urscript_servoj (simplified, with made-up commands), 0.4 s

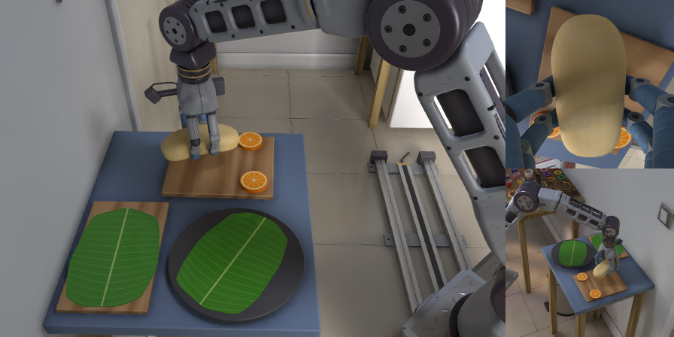R joints 73 33 80 0 67 39, 508 -597 87, 1 -1 -100, -37 -93 0, 45, tips 18 -33 146, 18 28 147, -18 29 146, -18 -31 146. Torso joints 233. Base. Camera 888 32 697, -46 -56 -69, -77 63 0
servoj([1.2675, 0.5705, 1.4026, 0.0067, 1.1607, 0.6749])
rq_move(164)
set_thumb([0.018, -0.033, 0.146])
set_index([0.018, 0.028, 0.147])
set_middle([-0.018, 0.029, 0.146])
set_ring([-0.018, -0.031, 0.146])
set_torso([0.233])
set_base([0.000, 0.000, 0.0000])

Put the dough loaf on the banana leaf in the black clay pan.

servoj([1.1676, 0.4109, 1.6513, 0.0135, 1.0757, 0.5317])
rq_move(195)
set_thumb([0.018, -0.029, 0.146])
set_index([0.018, 0.024, 0.146])
set_middle([-0.018, 0.024, 0.146])
set_ring([-0.018, -0.026, 0.145])
set_base([0.000, 0.000, -0.0003])
